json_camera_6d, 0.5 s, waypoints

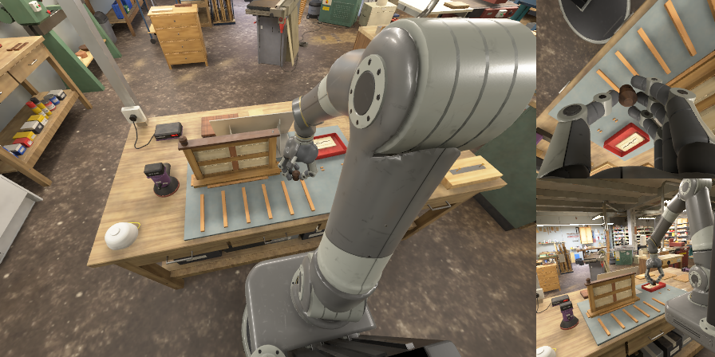R 113 -21 778, 0 59 80, -84 -43 32, 26, tips 0 -22 175, 30 17 176, 0 27 179, -30 16 176. Base. Head -11 53. Camera 847, 0 -60 -80
{"arm": {"position": [0.113, -0.021, 0.778], "rotation": [-0.542, 0.677, -0.498, -0.840, -0.435, 0.324], "gripper": 0.026, "thumb": [0.000, -0.022, 0.175], "index": [0.030, 0.017, 0.176], "middle": [0.000, 0.027, 0.179], "ring": [-0.030, 0.016, 0.176]}, "base": [0.000, 0.000, 0.000], "head": [-0.190, 0.930]}

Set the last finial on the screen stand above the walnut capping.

{"arm": {"position": [0.075, -0.118, 0.731], "rotation": [0.095, 0.799, -0.594, -0.995, 0.078, -0.055], "gripper": 0.011, "thumb": [0.000, -0.018, 0.174], "index": [0.030, 0.019, 0.177], "middle": [0.000, 0.016, 0.176], "ring": [-0.030, 0.018, 0.176]}, "base": [0.000, 0.000, 0.000], "head": [-0.189, 0.929]}
